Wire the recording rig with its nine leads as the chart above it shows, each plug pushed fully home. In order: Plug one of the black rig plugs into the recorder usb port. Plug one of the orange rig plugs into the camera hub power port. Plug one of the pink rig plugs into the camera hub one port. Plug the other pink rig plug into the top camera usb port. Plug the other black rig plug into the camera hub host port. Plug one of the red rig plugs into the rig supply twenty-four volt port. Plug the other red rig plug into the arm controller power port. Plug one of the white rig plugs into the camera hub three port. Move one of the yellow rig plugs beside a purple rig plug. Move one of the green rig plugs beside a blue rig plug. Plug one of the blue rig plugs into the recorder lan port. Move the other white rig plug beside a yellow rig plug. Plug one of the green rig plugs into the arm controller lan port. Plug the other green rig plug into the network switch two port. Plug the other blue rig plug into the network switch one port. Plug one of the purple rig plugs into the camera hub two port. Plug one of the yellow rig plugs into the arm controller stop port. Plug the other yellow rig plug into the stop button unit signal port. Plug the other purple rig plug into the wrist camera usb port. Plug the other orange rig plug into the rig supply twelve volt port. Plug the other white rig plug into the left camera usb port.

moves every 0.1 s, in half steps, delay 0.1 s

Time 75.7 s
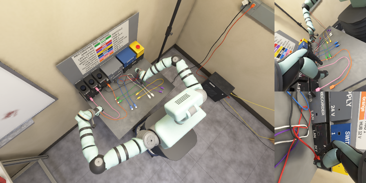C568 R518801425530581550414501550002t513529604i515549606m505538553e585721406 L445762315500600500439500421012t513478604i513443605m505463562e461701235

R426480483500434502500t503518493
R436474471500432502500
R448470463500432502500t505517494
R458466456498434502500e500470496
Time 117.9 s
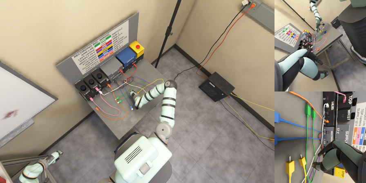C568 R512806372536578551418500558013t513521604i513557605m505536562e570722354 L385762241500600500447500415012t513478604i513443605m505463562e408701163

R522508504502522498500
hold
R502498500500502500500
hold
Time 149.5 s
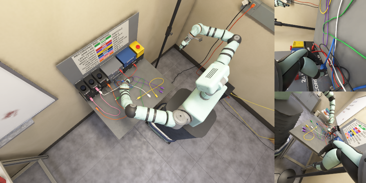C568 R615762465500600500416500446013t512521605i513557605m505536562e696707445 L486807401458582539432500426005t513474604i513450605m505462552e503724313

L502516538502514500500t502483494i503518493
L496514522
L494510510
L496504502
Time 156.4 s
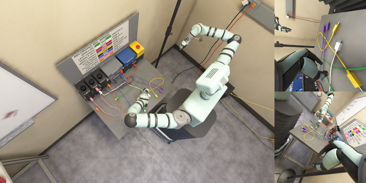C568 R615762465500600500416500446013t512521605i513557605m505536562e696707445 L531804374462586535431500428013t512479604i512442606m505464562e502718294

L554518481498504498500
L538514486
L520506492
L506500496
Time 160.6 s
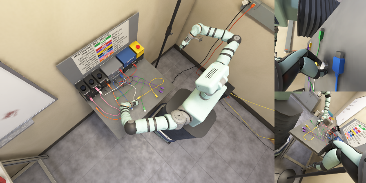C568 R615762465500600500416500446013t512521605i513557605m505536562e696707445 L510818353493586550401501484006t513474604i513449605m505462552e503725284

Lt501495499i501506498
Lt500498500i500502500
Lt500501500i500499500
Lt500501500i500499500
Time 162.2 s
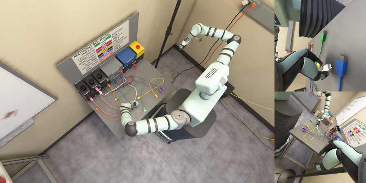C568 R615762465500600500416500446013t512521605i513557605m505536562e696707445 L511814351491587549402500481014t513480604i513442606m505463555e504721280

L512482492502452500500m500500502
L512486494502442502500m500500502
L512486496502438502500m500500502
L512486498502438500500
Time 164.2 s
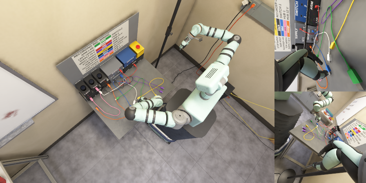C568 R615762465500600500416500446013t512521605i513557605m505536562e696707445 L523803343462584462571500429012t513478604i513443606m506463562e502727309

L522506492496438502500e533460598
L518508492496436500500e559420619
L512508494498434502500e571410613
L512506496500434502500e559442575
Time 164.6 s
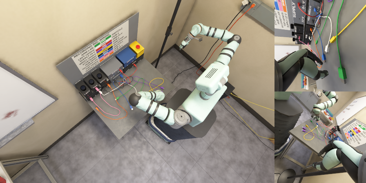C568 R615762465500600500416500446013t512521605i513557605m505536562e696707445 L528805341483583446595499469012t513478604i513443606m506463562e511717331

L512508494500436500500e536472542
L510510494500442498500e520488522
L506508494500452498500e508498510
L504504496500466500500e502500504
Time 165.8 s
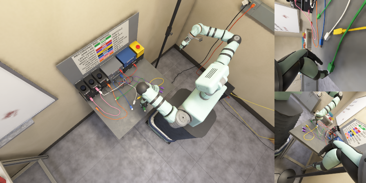C568 R615762465500600500416500446013t512521605i513557605m505536562e696708445 L532812339517582445595500530012t513478604i513443606m506463562e520712345

L502526496e502524508
L500516498
L500508498
hold
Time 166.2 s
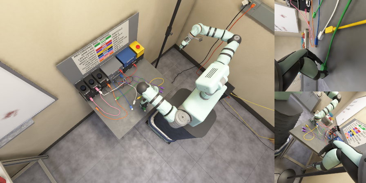C568 R615762465500600500416500446013t512521605i513557605m505536562e696707445 L533818339517582445595500530012t513478604i513443606m506463562e521717347

hold
Lt500498500i500504499
Lt500496500i500506500
hold
Lt500496500i500505500
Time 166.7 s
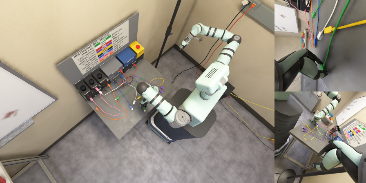C568 R615762465500600500416500446013t512521605i513557605m505536562e696707445 L533818339517582445595500530008t512476604i513446606m506463562e521717347

Lt500496500i501507500
Lt500498500i501505499
Lt501492497i502511496m500500499
Lt502485495i503517493m500500497
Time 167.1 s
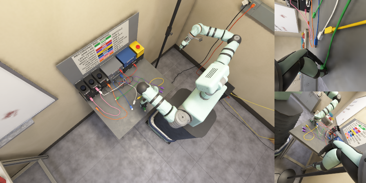C568 R615762465500600500416500446013t512521605i513557605m505536562e696707445 L532818339517582445595500530006t513475605i513449606m506463562e521717347

L502496496i503515494
L500486498t501491497i501508497m500500497
L500472502498504498500t501493498i501506498m500500497
L498456510496512498500
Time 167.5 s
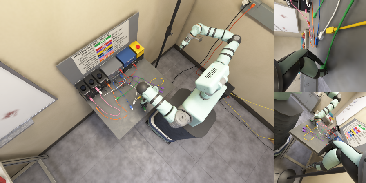C568 R615762465500600500416500446013t512521605i513557605m505536562e696707445 L532816339517582445596500530005t513474604i513450605m506463559e521716346

L498442520496518498500m500500497
L496428534494528498500
Re498502502 L496416542490538500500t501492498i501508497m500500498e528440506
L495410550488546500500t501490497i501510496m500500498e530438502
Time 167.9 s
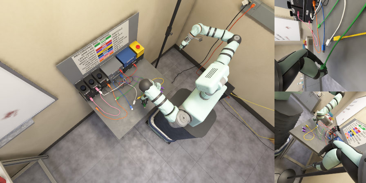C568 R615762465500600500416500446013t512521605i513557605m505536562e696707445 L531803345508579440599500512005t513475604i513449605m506463555e524705347

L495408552486550500500t501488497i502512496e530440498
L495406554486550502500t501486496i502513496m500499498
L495404554488550504500t501485495i502514495
L495404552488552504500t502484494i503517493
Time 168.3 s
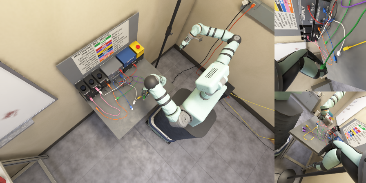C568 R615762465500600500416500446013t512521605i513557605m505536562e696707445 L529780359480573434596500470005t513474604i513450605m506462553e532688345

L495404550488552506500e510454470
L495404548488550506500
L495402544490550508500
L494398536490552510500
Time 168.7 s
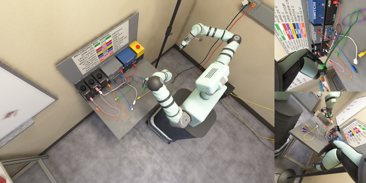C568 R615762465500600500416499446013t512521605i513557605m505536562e696708445 L527761369455566440580500440005t513474604i514450605m506462553e534680339

L496396530492552510500e479474440
L498394526492550510500e469486434
L496394522494550510500
L496396522494550512500
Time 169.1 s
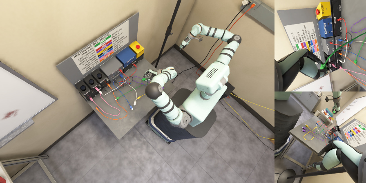C568 R615762465500600500416499446013t512521605i513557605m505536562e696707445 L526738377431559459551500414005t513474604i514450605m506462553e530673326

L496394522496550512500
L496394522496552512500
L494394520498552514500
L492392520500550514500
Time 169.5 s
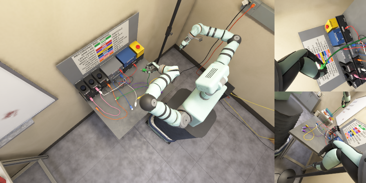C568 R615762465500600500416499446013t512521605i513557605m505536562e696707445 L525715384415551487514499401005t513474604i514450605m506462553e523675310

L492392520502550514500
L492394520502552512500
L490394520504552512500
L490392520506552512500
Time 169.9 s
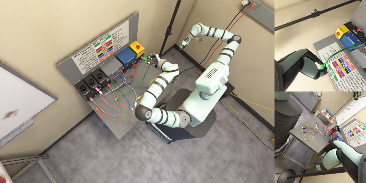C568 R615762465500600500416499446013t512521605i513557605m505536562e696707445 L524692390412543521476499403005t513474604i514450605m506462553e517680298

L490392520506550512500
L490394518508546512500
L492396514508540508500
L492404510506530506500
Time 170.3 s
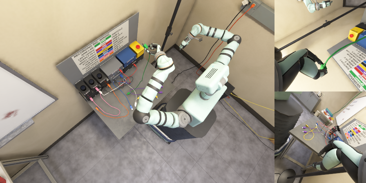C568 R615762465500600500416500446013t512521605i513557605m505536562e696707445 L522666396424534555441499419005t513474604i514450605m506462553e515683296

L496416508506520504500
L498432504504510502500
L500450498
L500472496
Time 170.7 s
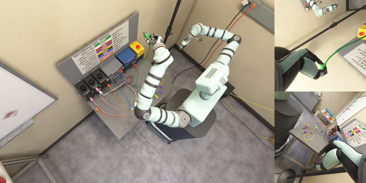C568 R615762465500600500416500446013t512521605i513557605m505536562e696707445 L522652398429532563434500425005t513474604i514450605m506462553e516681300

L500490496502500500500
Lt503486496i501513495
Lt502492498i500508497
Lt502493498i500506498
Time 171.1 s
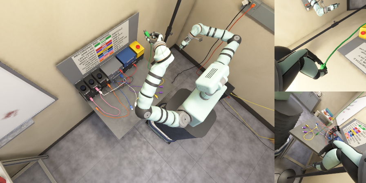C568 R615762465500600500416500446013t512521605i513557605m505536562e696707445 L522650398429531563434500425005t514474604i513450605m506462553e517680301

hold
Lt500493498
L500496494
hold
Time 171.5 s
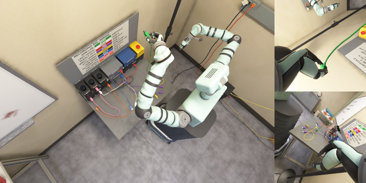C568 R615762465500600500416500446013t512521605i513557605m505536562e696707445 L522650398429531563434500425006t515474604i513449605m506462553e517680301

hold
hold
hold
hold
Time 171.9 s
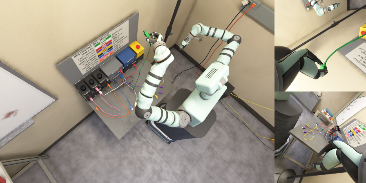C568 R615762465500600500416500446013t512521605i513557605m505536562e696707445 L522650398429531563434500425006t515474604i513449605m506462553e517680301

hold
hold
hold
hold
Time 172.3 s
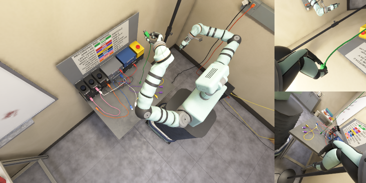C568 R615762465500600500416500446013t512521605i513557605m505536562e696707445 L522650398429531563434500425006t515474604i513449605m506462553e517680301

Lt499493499i501508498
hold
hold
hold
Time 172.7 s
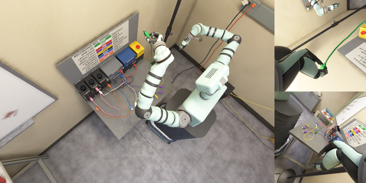C568 R615762465500600500416500446013t512521605i513557605m505536562e696707445 L522650398429531563434500425006t514474605i513449606m506462553e517680301

hold
hold
hold
hold
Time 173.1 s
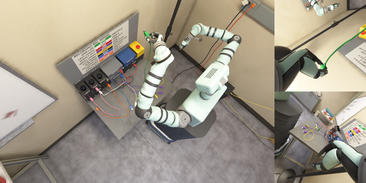C568 R615762465500600500416500446013t512521605i513557605m505536562e696707445 L522650398429531563434500425006t514474605i513449606m506462553e517680301

hold
hold
hold
hold
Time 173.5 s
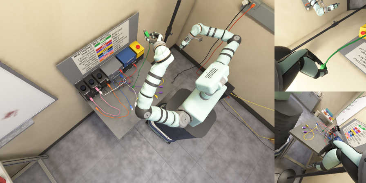C568 R615762465500600500416500446013t512521605i513557605m505536562e696707445 L522650398429531563434500425006t513474605i513449606m506462553e517680301

hold
hold
hold
hold
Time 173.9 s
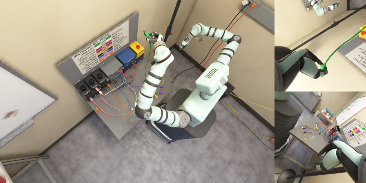C568 R615762465500600500416500446013t512521605i513557605m505536562e696707445 L522650398429531563434500425006t514474605i513449606m506462553e517680301

hold
hold
Lt499492498
hold
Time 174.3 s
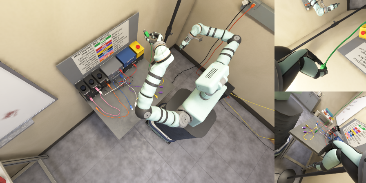C568 R615762465500600500416500446013t512521605i513557605m505536562e696707445 L522650398429531563434500425006t513474605i513449606m506462553e517680301

hold
hold
hold
hold
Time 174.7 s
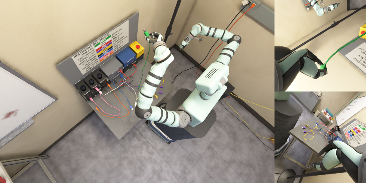C568 R615762465500600500416500446013t512521605i513557605m505536562e696707445 L522650398429531563434500425006t512474605i513449606m506462553e517680301

hold
hold
hold
hold
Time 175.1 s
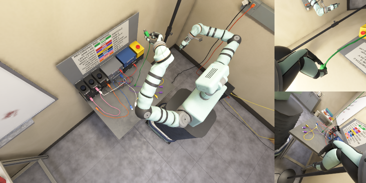C568 R615762465500600500416500446013t512521605i513557605m505536562e696707445 L522650398429531563434500425006t512474605i513449606m506462553e517680301

hold
hold
hold
hold
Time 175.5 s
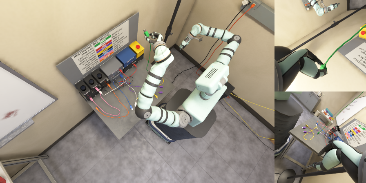C568 R615762465500600500416500446013t512521605i513557605m505536562e696707445 L522650398429531563434500425006t512474605i513449606m506462553e517680301

hold
hold
hold
Lt501492498i501507498
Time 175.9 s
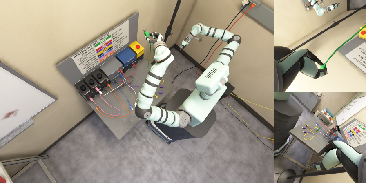C568 R615762465500600500416500446013t512521605i513557605m505536562e696707445 L522650398429531563434500425006t512474605i513449606m506462553e517680301

hold
hold
hold
hold
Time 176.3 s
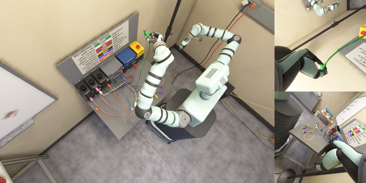C568 R615762465500600500416500446013t512521605i513557605m505536562e696707445 L522650398429531563434500425006t512474605i513449606m506462553e517680301

hold
hold
hold
hold
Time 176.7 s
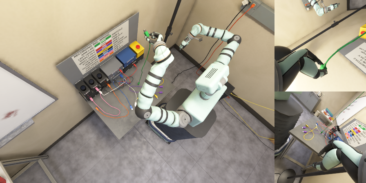C568 R615762465500600500416500446013t512521605i513557605m505536562e696707445 L522650398429531563434500425006t512474605i513449606m506462553e517680301

hold
hold
L504498514500502500500
L508498532
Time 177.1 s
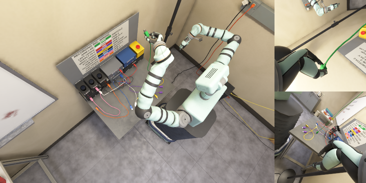C568 R615762465500600500416500446013t512521605i513557605m505536562e696707445 L522650398429531563434500425006t512474605i513449606m506462553e517680301

L513498548500502500500
L515496556500504500500
L515496562502504502500t502491497i501508497
L517498566502504502500t502490497i502510497
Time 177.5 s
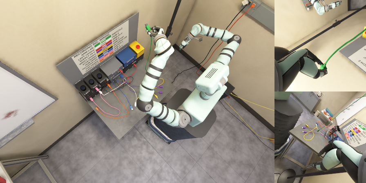C568 R615762465500600500416500446013t512521605i513557605m505536562e696707445 L524650410431532565432500427006t512474605i513449606m506462553e519679310

L517496566502504500500t502488496i502511496
L517496566502504500500t501487495i502513495
L517498568502504502500t501485495i502515495
L517498566502506502500t502484494i503516494e535498560
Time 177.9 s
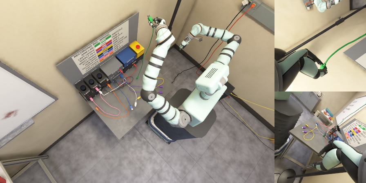C568 R615762465500600500416500446013t512521605i513557605m505536562e696707445 L528650426432532567430500429005t513473604i513449605m506462553e524678324

L515504558e533500550
L515512548502502500500
L512524534502502500500
L510536518t501487496i501514495
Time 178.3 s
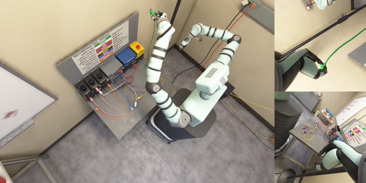C568 R615762465500600500416500446013t512521605i513557605m505536562e696708445 L531652439434531569428500431004t514473604i514449606m506462553e531679335

L510550502500502500500t501492498i500509497
L512560488t501493498i500508497
L516566478498502498500t501491497i501510497
L522570472496504496500t501489496i502512496
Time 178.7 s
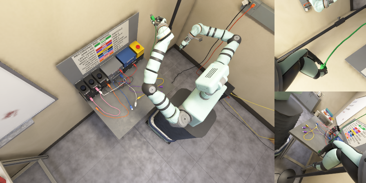C568 R615762465500600500416499446013t512521605i513557605m505536562e696708445 L534667439435532569427500432005t514474604i513449605m506462553e524684332

L530572464494506494500t501487496i502513496
L538574458492506492500t501485495i502515495e470518466
L541576452490508492500t501484495i503517494e474514466
L545576445488508490500t501484494
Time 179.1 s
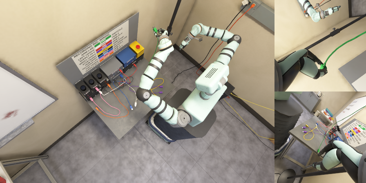C568 R615762465500600500416499446013t512521605i513557605m505536562e696707445 L541682432439537570424500434005t514473604i513449606m506462553e519688327

L547578443488508490500
L545576445488508490500
L545578447486508490500
L545578447486508490500
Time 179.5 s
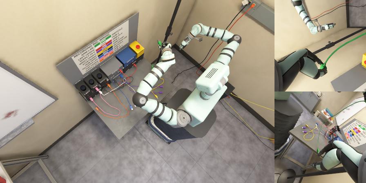C568 R615762465500600500416499446013t512521605i513557605m505536562e696707445 L551700421446546571421500439004t513473604i514449606m506462553e514692320

L539578450488508492500
L531578456488508492500
L514580468488504492500
L496582480488502492500
